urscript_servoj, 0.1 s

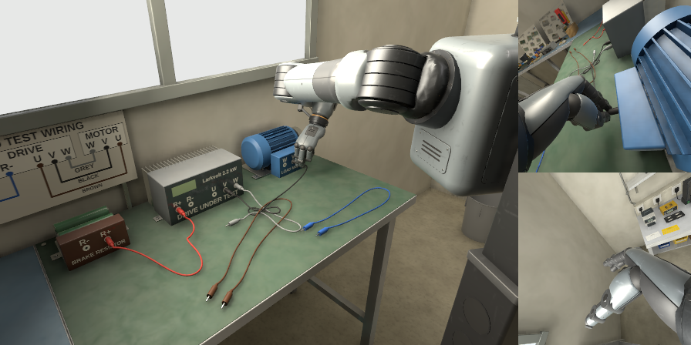R joints 6 86 51 121 -99 92 -56, 444 -308 568, 76 52 -39, 42 -85 -31, 96, tips 17 -13 122, 29 106 123, 6 107 125, -18 107 121. L joints 72 40 -85 54 -99 103 -8, 564 242 52, 11 8 -99, 78 -63 3, 0, tips 14 -42 122, 24 -57 127, 6 -52 125, -13 -41 57. Torso joints 674. Base. Camera -474 518 566, 88 -11 -46, -14 -99 -3
servoj([0.1013, 1.5080, 0.8946, 2.1187, -1.7346, 1.6044, -0.9804]) # right
rq_move(0) # right
set_thumb([0.017, -0.013, 0.122]) # right
set_index([0.029, 0.106, 0.123]) # right
set_middle([0.006, 0.107, 0.125]) # right
set_ring([-0.018, 0.107, 0.121]) # right
servoj([1.2503, 0.6957, -1.4901, 0.9492, -1.7302, 1.8006, -0.1367]) # left
rq_move(255) # left
set_thumb([0.014, -0.042, 0.122]) # left
set_index([0.024, -0.057, 0.127]) # left
set_middle([0.006, -0.052, 0.125]) # left
set_ring([-0.013, -0.041, 0.057]) # left
set_torso([0.674])
set_base([0.000, 0.000, 0.0000])

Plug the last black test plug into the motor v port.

servoj([1.2665, 0.6440, -1.5040, 0.8532, -1.7544, 1.8049, -0.1826]) # left
set_thumb([0.021, -0.070, 0.108]) # left
set_index([0.022, -0.032, 0.116]) # left
set_middle([0.006, -0.035, 0.115]) # left
set_ring([-0.013, -0.043, 0.057]) # left
set_base([0.000, 0.000, 0.0002])
